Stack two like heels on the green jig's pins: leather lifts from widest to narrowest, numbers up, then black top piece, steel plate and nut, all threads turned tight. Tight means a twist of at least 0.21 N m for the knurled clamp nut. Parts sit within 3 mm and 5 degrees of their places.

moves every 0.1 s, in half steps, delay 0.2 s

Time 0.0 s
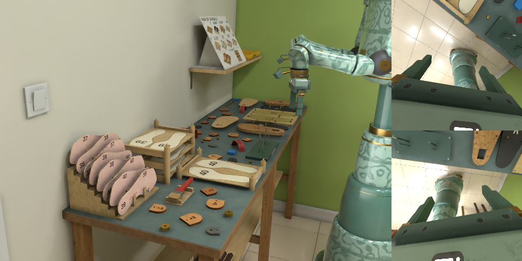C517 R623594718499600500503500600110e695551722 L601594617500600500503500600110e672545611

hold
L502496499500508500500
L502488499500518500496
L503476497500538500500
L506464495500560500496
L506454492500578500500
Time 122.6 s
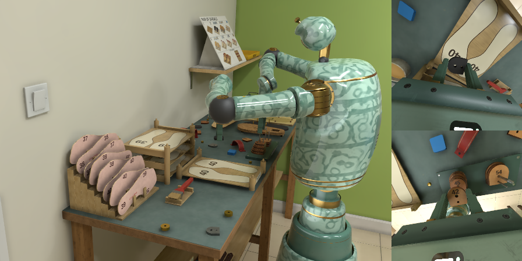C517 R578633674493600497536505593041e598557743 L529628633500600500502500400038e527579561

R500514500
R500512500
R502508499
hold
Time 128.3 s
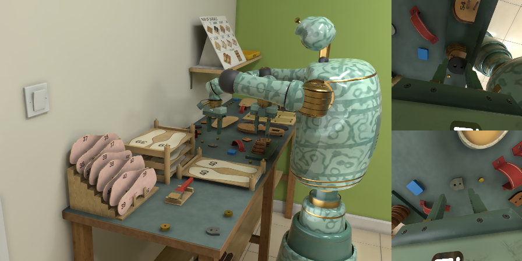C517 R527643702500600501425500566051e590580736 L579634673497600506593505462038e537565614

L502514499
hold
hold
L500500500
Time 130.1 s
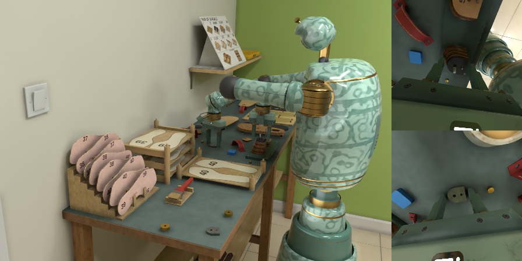C517 R526659701500600500424500565051e590590733 L579643673500600500592500462054e538571616

R500502500500500500490 L500474500
R500502500500500500490 L499458496
R500502500500500500490 L491446484500494500500
L481444469500486500500
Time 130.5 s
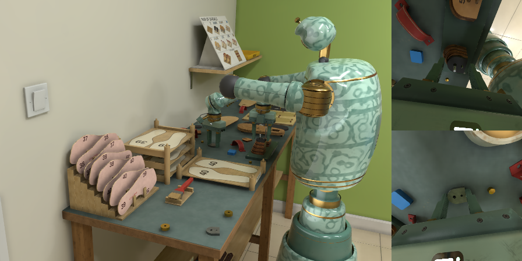C517 R526660701500600500424500565039e590590733 L579641674500600500592500462054e538570616

R500496500 L464460442500476500500e474466441
R500488500 L450480419499466498497e464476413
R502472499500498500500 L439496397499458498500e462486393
R506456498500492500500 L434504388497452500500
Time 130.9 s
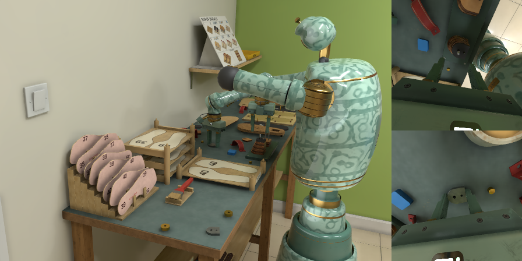C517 R526660701500600500424500565039e589590733 L575631667500600501596500471054e535561609

R518448493500476500500 L433510384498450501500
R527446488500456500500 L431510383498452501500
R543456482500434500500 L432510382500452500500
R552464477500418500500 L432510382499450498497
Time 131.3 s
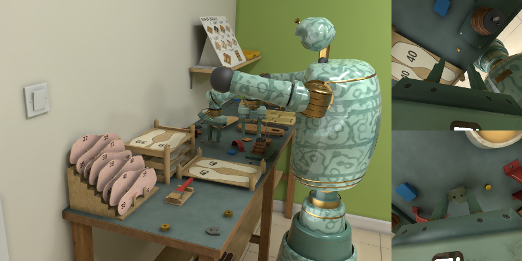C517 R528652701500600500420500559039e590586736 L562631645500600501600500502051e528558584

R559470477500408500500 L432510382497450500500
R560470475500404500500 L431510383497452500500
R562472474499402498500 L431512383498452501500
R562472474499402498500 L429512382498450501500
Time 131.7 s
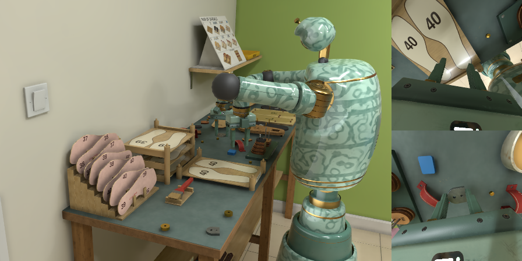C517 R537644697499600500400499509039e595584741 L548633621500600501593499536048e530559553

R560472475500404500500 L431510383498450501500
R560472475500404500500 L431510383497450500497
R560472475500402500500 L431512380497450500500
R561472473499402498500 L431512380498452501500
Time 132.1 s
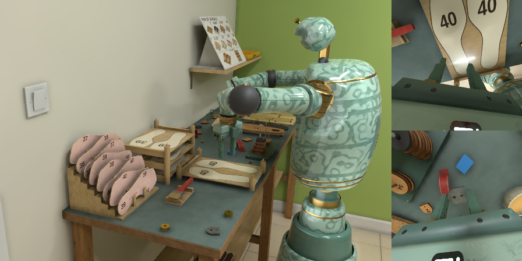C517 R550639692499600500418499443039e599584745 L534635598500600501575499566048e542564527

R562472474500402500500 L429510382498452501500
R560472475500402500500 L429510382498452501500
R557474478502402499500 L429510382498450501500
R553478476500404497500 L431512380497450500497
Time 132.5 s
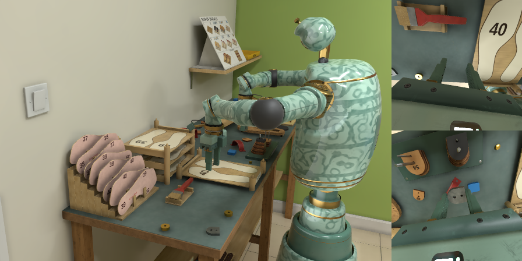C517 R562633686499600500473500404039e601584747 L520637574500600501548499588045e556570512

R547484479499404498500e500518494 L431512380497450500500
R540490482499404498500e502528496 L429510382498452501500
R535494486500406500500 L429510382498452501500
R531496487500412500500 L432510382498450501500
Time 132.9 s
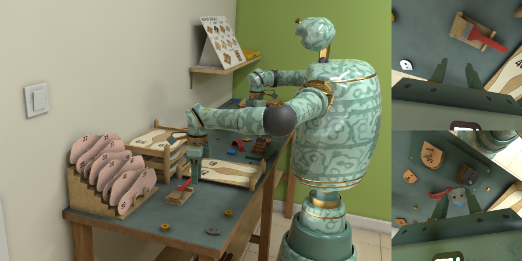C517 R573628682500600500541500409039e602585747 L505639550501600501515499599042e563572508

R524498488500426500500 L433510384498452501500
R518498493499444498500 L436510389498456501497
R510500497499468498500 L446508407497462503500e461492528
L459506430496470501500
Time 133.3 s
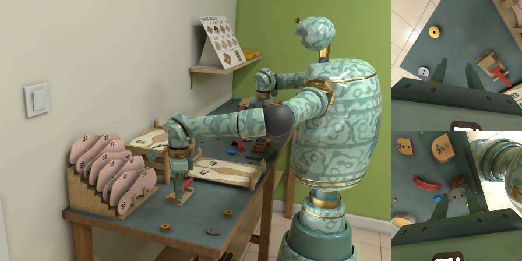C517 R579628679500600500587501450039e601590746 L492641526501600502481499598042e560572510

L477500460
L491500484498494501500
hold
hold
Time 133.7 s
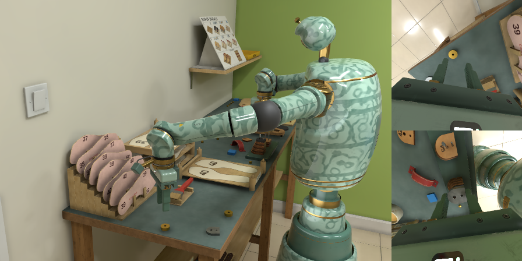C517 R580628679500600500593500463039e602591745 L483643512500600501461500592039e553571515

R499502496500500503500
R498508491500500506500
R497512484501500507500
R496514480501500510500
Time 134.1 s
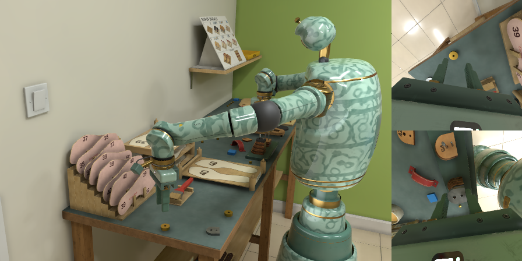C517 R580628678500600500593500463039e602591745 L483643512500600500460499592039e553571515

R496514483501500510500
R497516487
R499516493500500503500
R500514497
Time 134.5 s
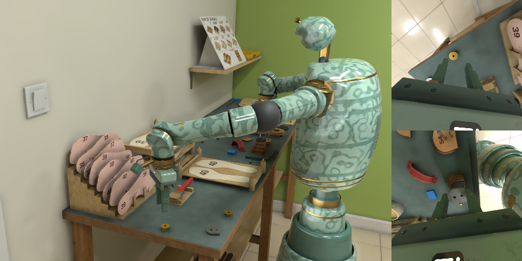C517 R579631675494600500593506463039e600594743 L483643511500600500460500592039e553571515

R502514499
R501514502e509524498
R501514502e509524498
R502514499e507518499
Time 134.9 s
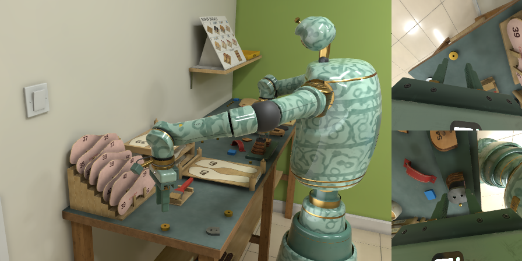C517 R579634674493600500593507463039e600598742 L483643512500600500460500592039e553571515

R500508500
hold
hold
hold
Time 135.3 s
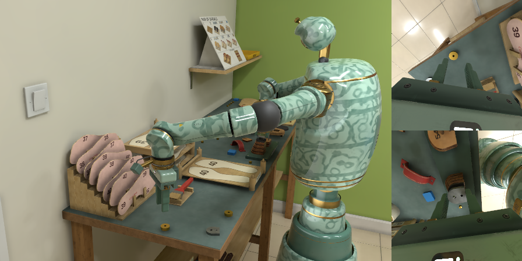C517 R579637674493600500593507463039e602601741 L483643512500600500460500592039e553571515

R503502500 L502508499
R506506500 L503520497
R506510500 L506538495
R504514502 L509550495
R503514500504500492500 L509554495
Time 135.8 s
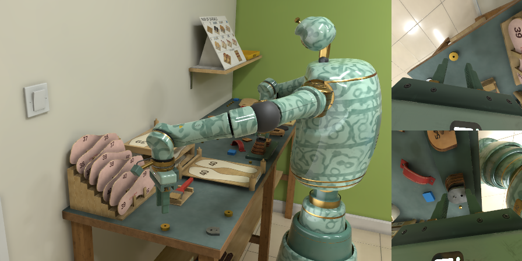C517 R579638674492600500592507463039e602602741 L483645511500600500460499592039e553572515

R500512500506500485513 L507550496
L503542497
L503532497
R502500499 L503522500
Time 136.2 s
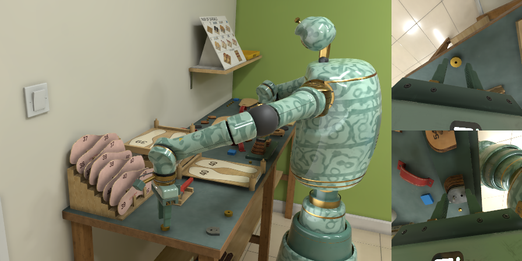C517 R579640674497600502593504463047e601603740 L484655510500600500460500592039e552575516

L501514502498500501461
R502498499
R500492500
R498476501 L498502501
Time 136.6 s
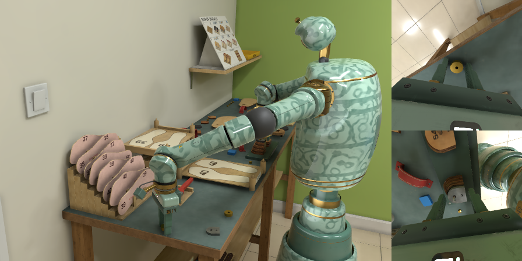C517 R579641674499600502593502463052e601603740 L485661510500600500460500592032e551577517

R497460503500502500500
R485450513500508500500
R467448526499518498500
R442462543499532498500 L500496500
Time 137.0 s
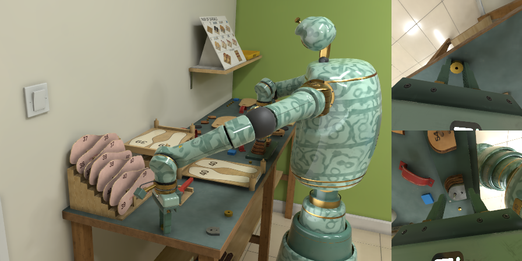C517 R579637674498600502593502463052e599598740 L485661510500600499460500592027e551577517

R422478560499544498500e513482518 L498486501
R409490572499552498500e514494514 L501468504
R404498578500554500500e508496506 L509454514
R402500580500556500500e500494500 L521444534502502499500
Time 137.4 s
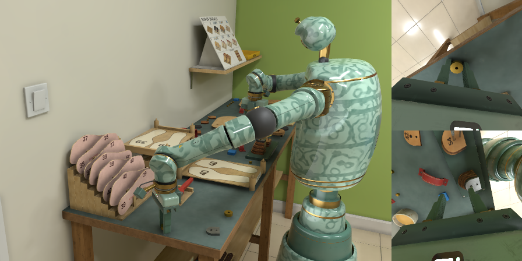C517 R568628682500600502583501444052e600590744 L484660510499600500460500592027e551577517

R407502576500554500500e489496493 L535444557500506497500
R422500563502544499500e485496489 L548446585500508497500
R441502547503534500500e485496489 L560452606500510500500
R468500527501520502500 L567456616502510499500
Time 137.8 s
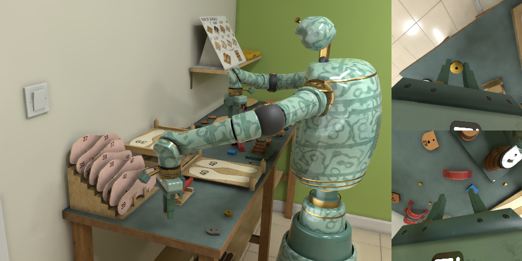C517 R548628698502600500555499417052e600589744 L488650517500600500462500592027e557573512

R489500509 L571460618502512499500
L569460620500512497500
L569458620500512497500
L569458620503510497500
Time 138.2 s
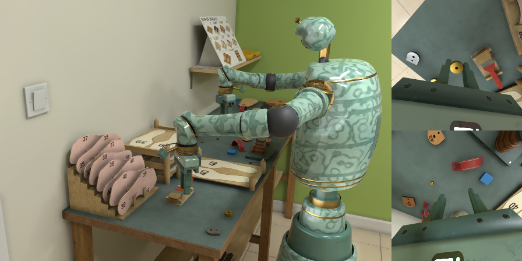C517 R540628705503600500541499409052e598588743 L501641539499600499469500595027e564573507

L569460620502510499500e469480519
L569460620502512499500e455472530
L568460621500512497500e444464542
L569464620500512497500e440462553
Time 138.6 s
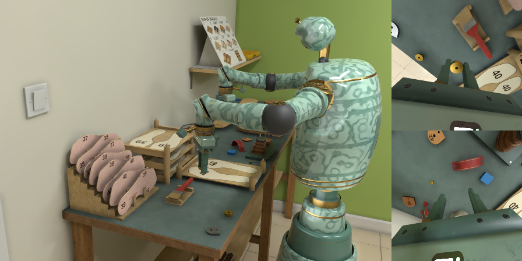C517 R540628704502600500541500409052e598588743 L514632564499600499476500597027e561570509

L569468622502512499500e433456569
L572480623502510499500e429454586
L572490623500510497500e427454600
L570500624500512497500
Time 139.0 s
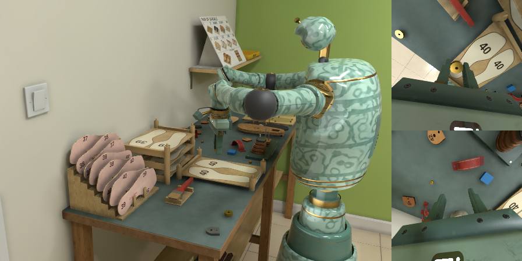C517 R540628704502600501541500409052e598588743 L528625588499600499484501599027e549562520

L571504625502512499500
L571506625503512497500
L573508624503512497500
L574508626502512499500
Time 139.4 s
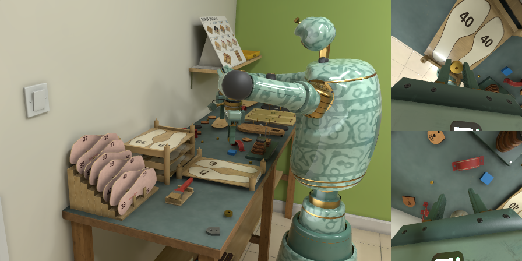C517 R540628704502600501541500409052e598588743 L541624613499600499492501600027e535554544

L573508627502512499500
L573508627502512499500e504500651
L573508624502512499500e516508643
L572508623502510499500e529512637
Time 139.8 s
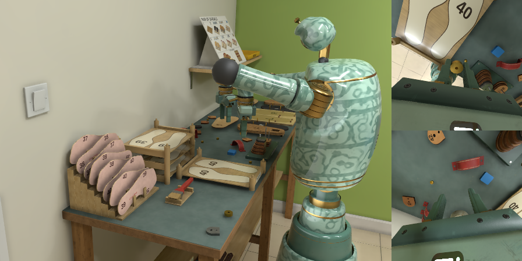C517 R540628704502600501541500409052e598588743 L555625639499600499500501600027e529549576

L568508615502510499500e540512626
L558506597502508499500e537514597
L545504575504508499500
L528502542
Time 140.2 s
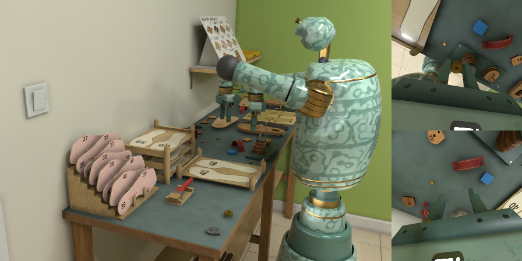C517 R540628704502600501541500409052e598589743 L569627663500600498508502600027e535551604

hold
hold
hold
hold
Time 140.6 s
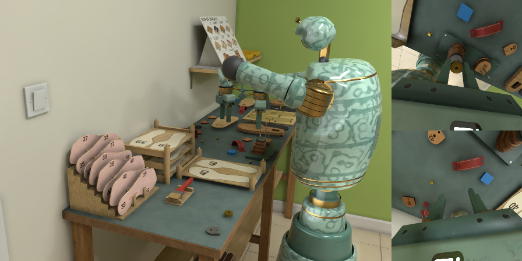C517 R540628704502600500541500409052e598588743 L575628673500600500511500599027e539553614

hold
L501500502
hold
L501500502
hold
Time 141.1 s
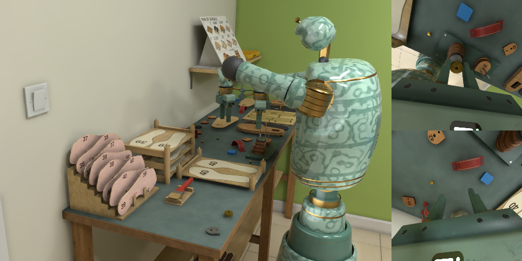C517 R540628704502600500541500409052e598588743 L575628674500600500511500599027e539553614

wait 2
L504504499
L507508499498500501500
L510512499
L510514499
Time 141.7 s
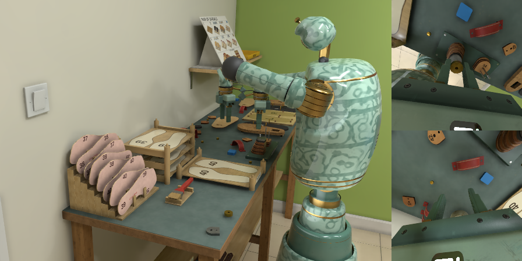C517 R540628704502600500541500409052e598588743 L575628674500600500511500599027e540553614

L510518499
L510518499
L506516500
L502512499
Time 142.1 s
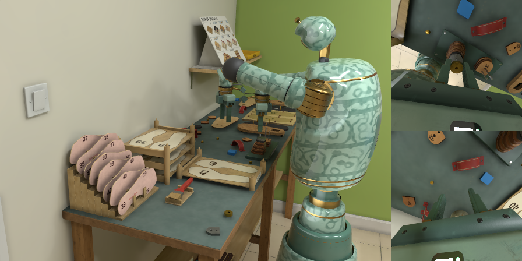C517 R540628704502600500541500409052e598588743 L577631674499600499511501599027e540555616

L500512500
L500512500
L502512499
L502512499
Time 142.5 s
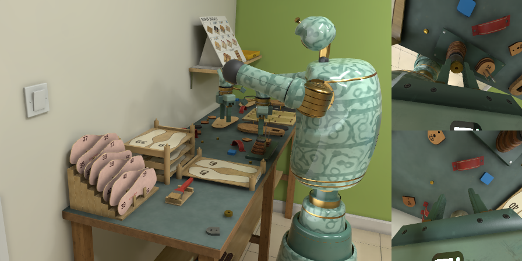C517 R540628704502600500541500409052e598588743 L578635674499600499511501599027e540557617

hold
hold
hold
L500502500
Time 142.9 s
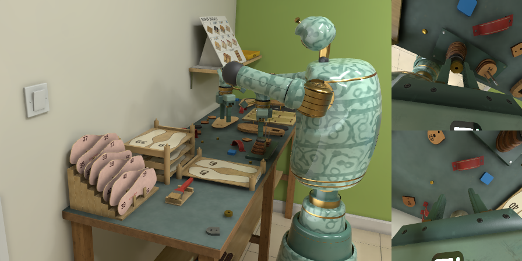C517 R540628704502600500541500409052e598588743 L578637674499600499511501599027e540558617

L500506500
L500506500
L502504499498506501500
L502502499500542500500
L503500500500584500500
